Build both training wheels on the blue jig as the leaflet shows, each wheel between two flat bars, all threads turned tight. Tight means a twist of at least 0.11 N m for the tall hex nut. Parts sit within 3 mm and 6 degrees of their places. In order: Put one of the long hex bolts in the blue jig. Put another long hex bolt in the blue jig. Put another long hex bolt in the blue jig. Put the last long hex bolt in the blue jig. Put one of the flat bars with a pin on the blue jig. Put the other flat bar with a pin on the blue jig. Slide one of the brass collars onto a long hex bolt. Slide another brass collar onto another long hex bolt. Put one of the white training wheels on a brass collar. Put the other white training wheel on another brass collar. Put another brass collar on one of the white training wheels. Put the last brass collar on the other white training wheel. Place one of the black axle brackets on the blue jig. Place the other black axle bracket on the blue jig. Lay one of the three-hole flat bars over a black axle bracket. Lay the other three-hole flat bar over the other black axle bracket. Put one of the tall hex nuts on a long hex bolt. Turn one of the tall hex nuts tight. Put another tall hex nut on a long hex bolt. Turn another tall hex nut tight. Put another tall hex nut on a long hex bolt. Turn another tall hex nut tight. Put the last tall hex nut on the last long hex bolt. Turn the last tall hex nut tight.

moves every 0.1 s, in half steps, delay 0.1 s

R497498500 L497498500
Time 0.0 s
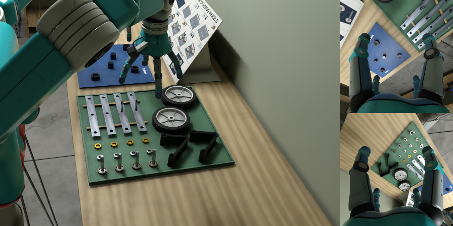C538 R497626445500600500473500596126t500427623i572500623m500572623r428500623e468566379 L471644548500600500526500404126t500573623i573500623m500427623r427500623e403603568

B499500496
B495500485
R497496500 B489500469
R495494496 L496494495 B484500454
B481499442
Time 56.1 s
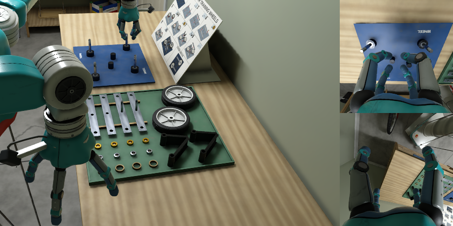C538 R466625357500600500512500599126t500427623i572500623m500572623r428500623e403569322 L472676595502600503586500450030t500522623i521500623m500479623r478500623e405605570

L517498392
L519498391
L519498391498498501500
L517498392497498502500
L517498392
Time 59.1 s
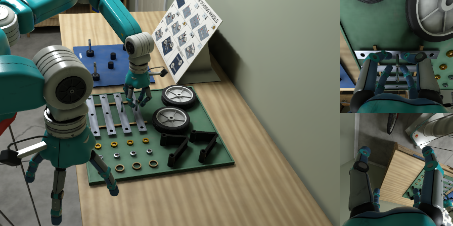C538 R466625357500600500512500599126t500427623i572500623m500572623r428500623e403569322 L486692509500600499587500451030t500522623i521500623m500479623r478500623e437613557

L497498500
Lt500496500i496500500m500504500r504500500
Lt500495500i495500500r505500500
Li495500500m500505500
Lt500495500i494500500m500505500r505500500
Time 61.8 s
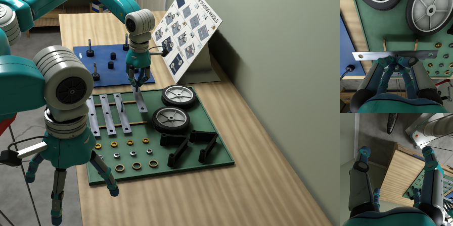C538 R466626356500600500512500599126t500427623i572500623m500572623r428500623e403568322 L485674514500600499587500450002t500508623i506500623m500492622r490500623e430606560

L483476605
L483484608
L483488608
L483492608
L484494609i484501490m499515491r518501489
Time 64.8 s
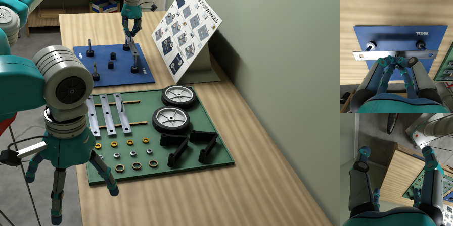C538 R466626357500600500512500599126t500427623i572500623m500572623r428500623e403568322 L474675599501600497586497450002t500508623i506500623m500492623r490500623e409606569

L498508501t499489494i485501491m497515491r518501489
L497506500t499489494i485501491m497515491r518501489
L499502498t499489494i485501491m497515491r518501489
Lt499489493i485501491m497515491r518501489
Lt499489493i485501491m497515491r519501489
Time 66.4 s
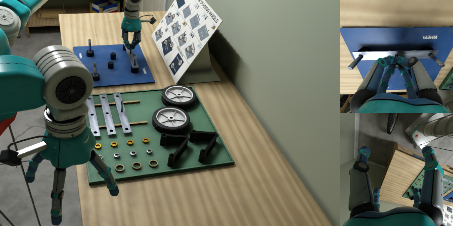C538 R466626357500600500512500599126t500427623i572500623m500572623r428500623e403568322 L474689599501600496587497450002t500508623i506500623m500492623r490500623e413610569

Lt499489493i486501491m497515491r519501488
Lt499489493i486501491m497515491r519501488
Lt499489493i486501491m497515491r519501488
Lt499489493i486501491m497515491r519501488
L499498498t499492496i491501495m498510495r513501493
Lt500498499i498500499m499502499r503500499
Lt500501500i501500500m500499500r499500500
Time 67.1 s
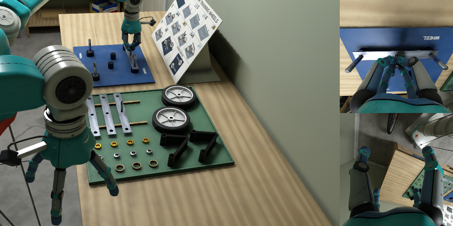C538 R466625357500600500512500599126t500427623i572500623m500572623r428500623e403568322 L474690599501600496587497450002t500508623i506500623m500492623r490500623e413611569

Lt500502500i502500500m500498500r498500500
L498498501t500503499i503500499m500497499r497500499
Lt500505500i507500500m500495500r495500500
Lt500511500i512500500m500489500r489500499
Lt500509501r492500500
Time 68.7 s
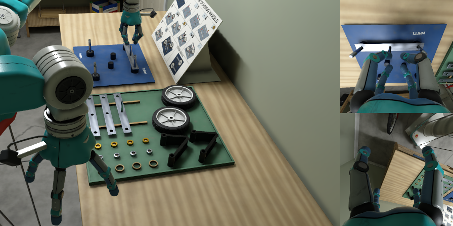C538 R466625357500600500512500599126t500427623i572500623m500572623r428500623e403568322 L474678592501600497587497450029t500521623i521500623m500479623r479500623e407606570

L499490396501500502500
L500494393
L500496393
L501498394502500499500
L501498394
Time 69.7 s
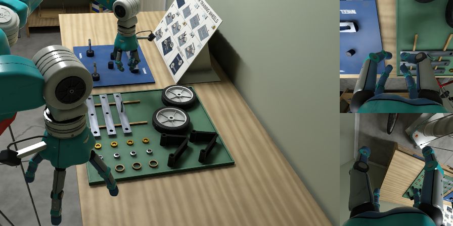C538 R466625357500600500512500599126t500427623i572500623m500572623r428500623e403568322 L474675535501600500586499450029t500521623i521500623m500479623r478500623e411605568

L499504396500500500500e562510476
L499516406
L499526421501500502500
L499534448
L498534474
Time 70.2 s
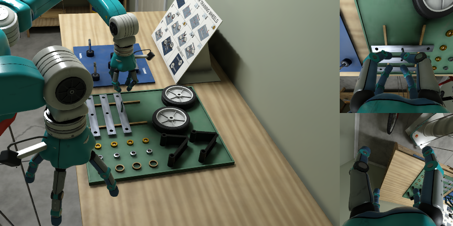C538 R466626357500600500512500599126t500427623i572500623m500572623r428500623e403569322 L474679509500600501586500450029t500521623i521500623m500479623r478500623e427609562

L497520492
hold
hold
hold
hold
hold
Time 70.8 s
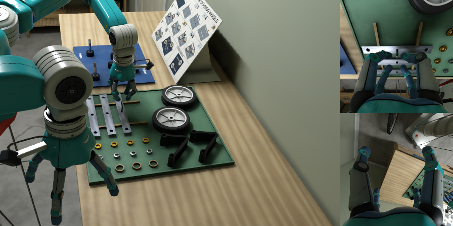C538 R466626357500600500512500599126t500427623i572500623m500572623r428500623e403569322 L474684506500600500586500450029t500521623i521500623m500479623r478500623e430611561

hold
L499510498
L499524498
L498530501500498500500
L498528501
L498522501
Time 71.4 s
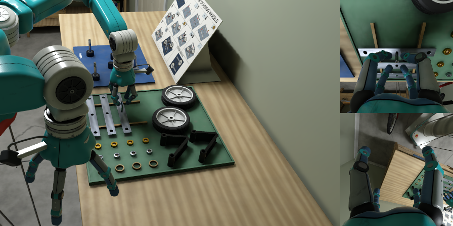C538 R466626357500600500512500599126t500427623i572500623m500572623r428500623e403569322 L474689506500600501587500450029t500521623i521500623m500478623r478500623e432613560

L499516498
L499508498
hold
hold
L498496501t500496500i495500500m500503500r504500500
Lm500504500r505500500
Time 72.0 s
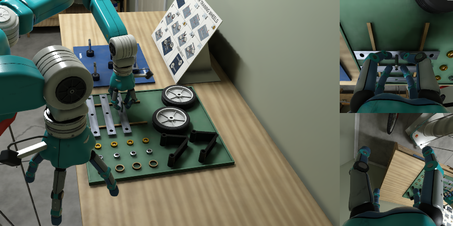C538 R466626357500600500512500599126t500427623i572500623m500572623r428500623e403569322 L474693506500600500587500451029t500521623i521500623m500478623r478500623e433614560

Lt500495500i494500500m500504500r505500500
Lt500495500i494500500m500504500r506500500
Lt500495500i494500500m500504500r506500500
Lt500495500i494500500m500504500r506500500
Lt500495500i494500499m500505500r506500499
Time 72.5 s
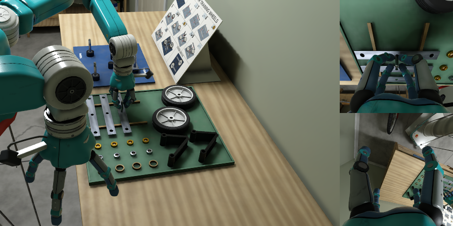C538 R466626357500600500512500599126t500427623i572500623m500572623r428500623e403569322 L474693506500600500587500451018t500514623i514500624m500483623r485500624e432614560

Lt500495500i494500499m500505500r506500499
Lt500495500i494500500m500505500r506500500
Lt500495500i495500500m500505500r501500500
Lt500501500i500500499m500505500
Lm500505500r500500499
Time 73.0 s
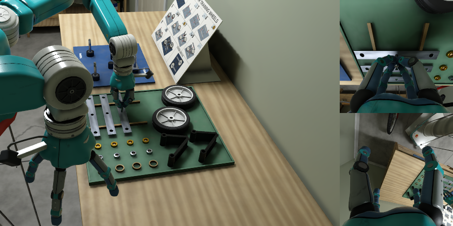C538 R466626357500600500512500599126t500427623i572500623m500572623r428500623e403569322 L474692506500600500587500451006t500509624i508500624m500489623r490500624e432614560

Lt500494497i492500496m500506497r509500496
Lt500489495i485500493m500511493r515500493
Lt500486493i480500489m500516489r520500489
Lm500516489
Lr519500488
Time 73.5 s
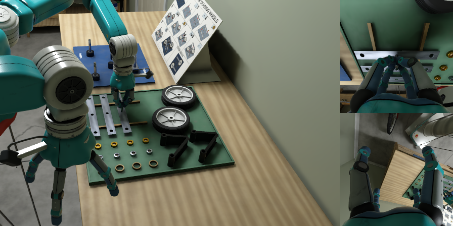C538 R466626357500600500512500599126t500427623i572500623m500572623r428500623e403569322 L474693506500600500587500451002t500507623i507500623m500492623r491500624e432614560

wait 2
L498484501
L498468501
L499448498
L499434498
L496428508
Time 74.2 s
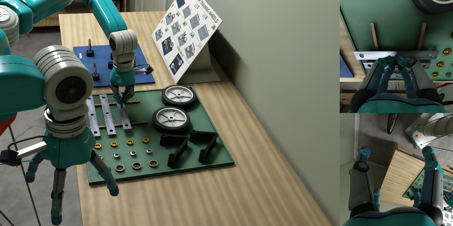C538 R466626357500600500512500599126t500427623i572500623m500572623r428500623e403569322 L474687506500600500587500450002t500507623i507500623m500491623r491500624e431612560

L490428520
L476440548i482499488m500515490r519499488
L461454574i482499488r519499488
L451466592i481499488m500515491r519499488
L450476597i482498488r519498488
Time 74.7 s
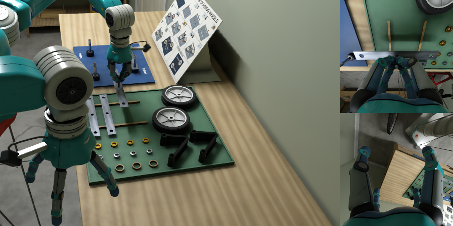C538 R466626357500600500512500599126t500427623i572500623m500572623r428500623e403569322 L469671515500600500587500451002t500507623i506500623m500491623r491500624e418605566

L451486599i482498488r519498488
L450490600i482498488m499515491r519498488
L448494601i482498488m499515491r519498488
L448496601i482498488m499515491r519498488e412488499
L450496600i481498488m499515491r519498488
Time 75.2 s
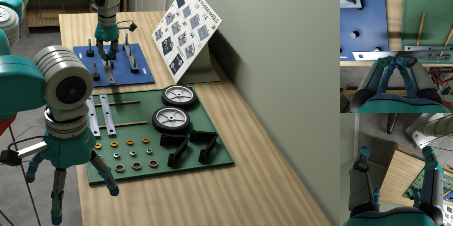C538 R466626357500600500512500599126t500427623i572500623m500572623r428500623e403569322 L456668542500600500587500451002t500507623i506500623m500491623r491500624e391598570

L451496602i481498488m499515491r520498488
L450496600i481497488m499515491r520497488
L450496597i481497488m499515492r520497488
L454504589i481497488m499514492r520497488e461500492
L463512575i481497488m499515492r520497488e475504496
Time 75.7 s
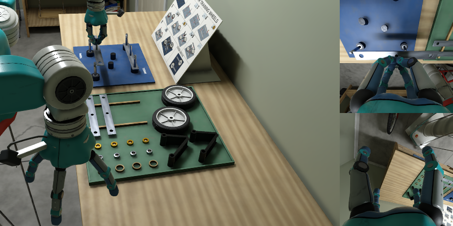C538 R466625357500600500512500599126t500427623i572500623m500572623r428500623e403569322 L443668569500600500587500451002t500507623i506500623m500491623r491500624e373596567

L478520547i481497488m499515492r520497488e490504500
L488526521i481497488m499515492r520497488
L496518505i481497488m499515491r520497488
Li481497488m499515491r520497488
Lt500489494i481497488m499515491r520497488
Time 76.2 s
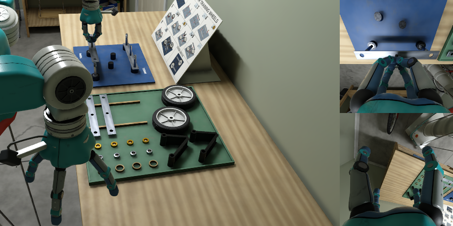C538 R466626357500600500512500599126t500427623i572500623m500572623r428500623e403568322 L438674580500600500587500450002t500507623i506500623m500491623r491500624e370597567

Li481497488m499515491r520497488
Li481497488m499515491r520497488
Li481496488m499515491r520496488
Li481496488m499515491r520496488
Lt500490494i481496488m499515491r520496488
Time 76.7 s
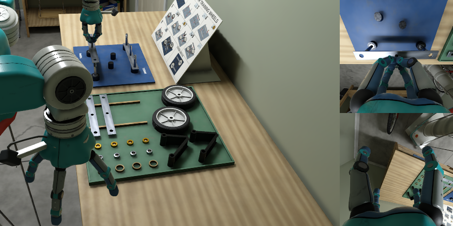C538 R466625357500600500512500599126t500427623i572500623m500572623r428500623e403568322 L438674580500600500587500451002t500507623i506500623m500491623r491500624e370597567

Li481496488m499515491r520496488
Li481496487m499515491r520496487
L498498501i481496487m499515491r520496487
L496502501498502497500i481496487m499515491r520496487
L496506501496502495500i481496487m498515491r520496487
L496508501i481496488m498515491r520496487
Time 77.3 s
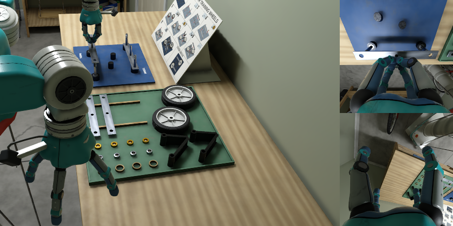C538 R466626357500600500512500599126t500427623i572500623m500572623r428500623e403568322 L437674580502600499586498450002t500507623i506500623m500491623r491500624e370597567

L498508501i481496488m498515491r520496487
L500506500i481496487m498515491r520496487
L500506500i481496487m498515491r520496487
Li481496487m498515491r520496487
L497500500i481496487m498515491r520496487
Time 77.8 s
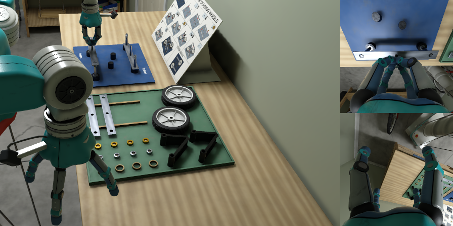C538 R466625357500600500512500599126t500427623i572500623m500572623r428500623e403568322 L437677580502600499586498450002t500507623i506500623m500491623r491500624e370597567

Li481496487m498515491r520495487
Li481495487m498515491r520495487
L500496500i481495487m498515491r520495487
L500498500i481495487m498515491r520495487
L500510500t499491494i481495487m498515491r521495487
L498524501i481495487m498515491r521495487
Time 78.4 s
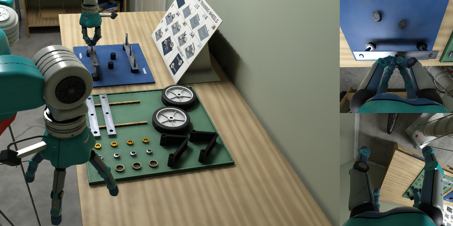C538 R466625357500600500512500599126t500427623i572500623m500572623r428500623e403568322 L437677580502600499586497450002t500507623i506500623m500491623r491500624e370597567

L498532501i481495487m498515491r521495487
L498534501i481495487m498515491r521495487
L499532498t499491495i481495488m498515491r521495487
L499530498t499491495i481495488m498515491r521495487
L497522500t499491495i481495488m498515491r521495487
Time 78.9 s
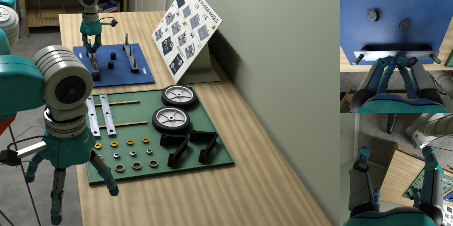C538 R466625357500600500512500599126t500427623i572500623m500572623r428500623e403568322 L437686580502600499586498450003t500507623i506500623m500491623r491500624e374597568

L498512501t499491495i481495487m498515491r521495487
L500504500t499491495i481495487m498515491r521495487
Lt499491495i481495487m498515491r521495487
Lt499491495i481495488m498515491r521495487
Lt499491495i481495488m498515491r521495487
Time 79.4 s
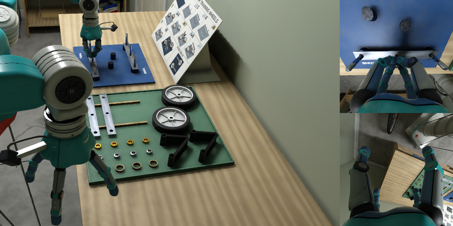C538 R466625357500600500512500599126t500427623i572500623m500572623r428500623e403568322 L437690580502600499586498450003t500507623i506500623m500491623r491500624e376598569

L497498500t500493497i486498492m499511494r515497492
Lt500498499i496499498m500503498r505499498
Lt500501500i501500500m500499500r499500500
Lt500502500i502500500m500498500r498500500
Lt500503499i503500499m500497499r497500499
Lt500504499i505500499m500496499r496500499
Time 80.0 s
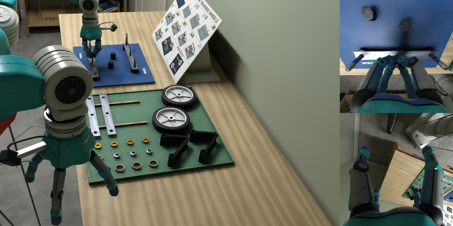C538 R466625357500600500512500599126t500427623i572500623m500572623r428500623e403568322 L437690580502600499586497450006t500509624i508500624m500490624r489500624e376598569

Lt500511499i513500499m500489500r490500499
Li511500500m500491501r491500500
Lt500507500
Lm500497500r497500500
hold
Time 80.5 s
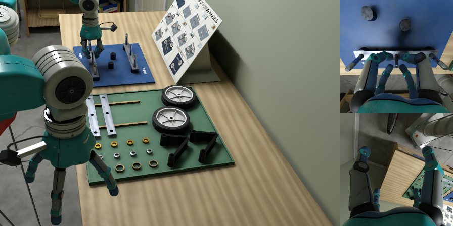C538 R466625357500600500512500599126t500427623i572500623m500572623r428500623e403568322 L437690580502600499586498450026t500520623i519500623m500481623r480500623e376598569

hold
L500494500
L500478500e487504500
L500460497
L506448485
L514444469t500504500i504500500m500496500r496500500
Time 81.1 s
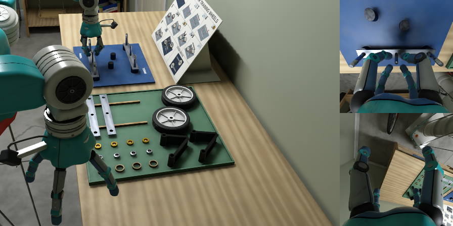C538 R466625357500600500512500599126t500427623i572500623m500572623r428500623e403568322 L437686580502600499586497450028t500521623i521500623m500479623r479500623e373598568

L531454444
L543468423
L549482411
L551490407
L551496407
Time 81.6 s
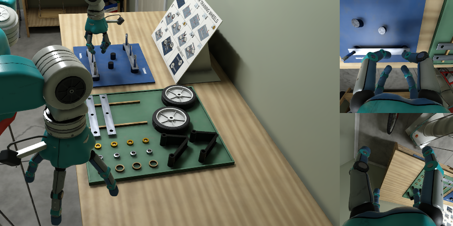C538 R466626357500600500512500599126t500427623i572500623m500572623r428500623e403568322 L446676564502600499586498450035t500525623i524500623m500476623r475500623e377597569

L551498407500500500500
L551498407
L549498406
L549498406500500500500
L549498406
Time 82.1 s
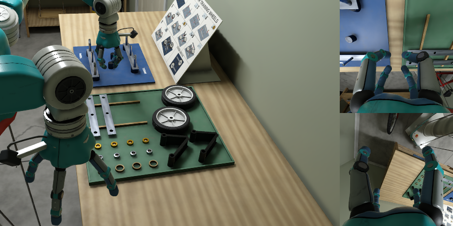C538 R466625357500600500512500599126t500427623i572500623m500572623r428500623e403568322 L460676539502600499586498450036t500525623i525500623m500475623r475500623e397600570

L552498406
L551498407500500500500
L549498408e597514460
L549500406
L551500407500500500500
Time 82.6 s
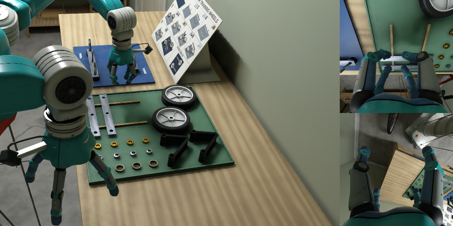C538 R466626357500600500512500599126t500427623i572500623m500572623r428500623e403568322 L473676514501600500586499450036t500525623i525500623m500475623r475500623e423606564

L549506408
L549510408
L547516410500500500500
L544524415
L540532423
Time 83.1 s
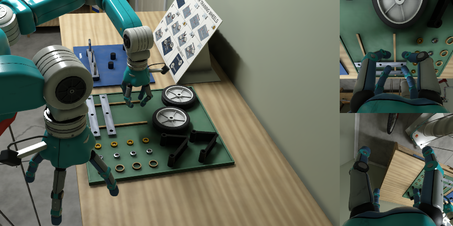C538 R466625357500600500512500599126t500427623i572500623m500572623r428500623e403569322 L487678489500600500586500450036t500525623i525500623m500475623r475500623e446611547

L533544438
L524552452
L513552470
L506542488
L500522497
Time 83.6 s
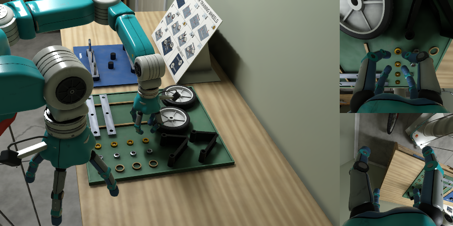C538 R466626357500600500512500599126t500427623i572500623m500572623r428500623e403569322 L495691473500600500586500450036t500525623i525500623m500475623r475500623e457620533

hold
hold
hold
L498498501
hold
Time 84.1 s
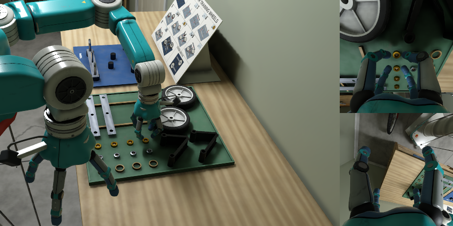C538 R466626357500600500512500599126t500427623i572500623m500572623r428500623e403569322 L495694473500600500586500450036t500525623i525500623m500475623r475500623e458621532

hold
hold
L500508500
L500522500500498500500
L500528500
L500526500
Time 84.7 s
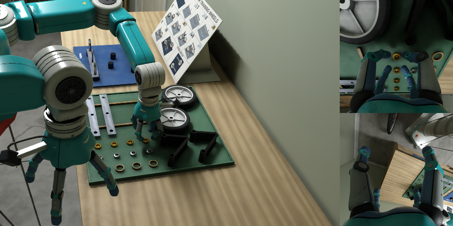C538 R466626357500600500512500599126t500427623i572500623m500572623r428500623e403569322 L496696473500600500587500450036t500525623i525500623m500475623r475500623e458623532

L498522501
L498516501
hold
hold
Lt500496500i496500500m500504500r504500500
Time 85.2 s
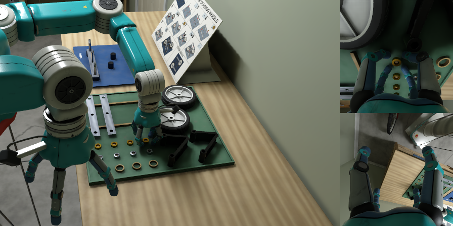C538 R466625357500600500512500599126t500427623i572500623m500572623r428500623e403569322 L496701473500600500587500451036t500525623i525500623m500475623r475500623e458626531

hold
Lt500496500i495500500
Lt500496500i495500500m500505500r505500500
Lt500496500i495500500
Lt500496500m500504500r504500500
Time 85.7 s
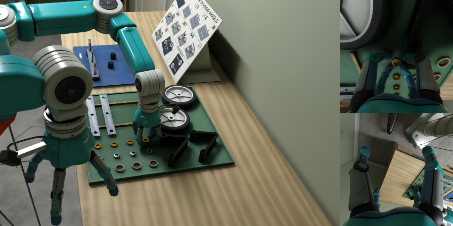C538 R466626357500600500512500599126t500427623i572500623m500572623r428500623e403569322 L496701473500600500587500451026t500519623i520500623m500480623r480500623e458626531

Lt500496500i495500500m500505500r504500500
Lt500496500i495500500r504500500
Lt500496500m500504500r504500500
Lt500501500i495500500m500499500r500500501
Lt500497499i496500498m500505498r504500498
Lt500494496i491500495m500511495r510500495
Lt500489495i486500492m500516492r515500492
